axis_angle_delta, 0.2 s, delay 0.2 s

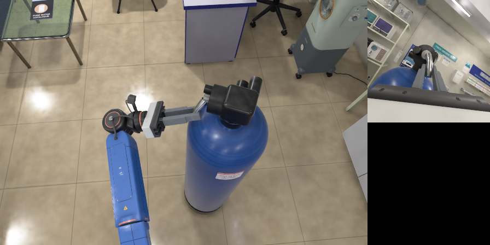R 917 -22 1269, 23 -92 30, -92 -11 38, 22. Camera 517 -75 2026, 43 10 -90, 25 -97 1

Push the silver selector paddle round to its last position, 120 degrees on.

position: -1.3 0.0 1.4; rotation: -0.12 0.96 -0.27 20.0; gripper: 0.0
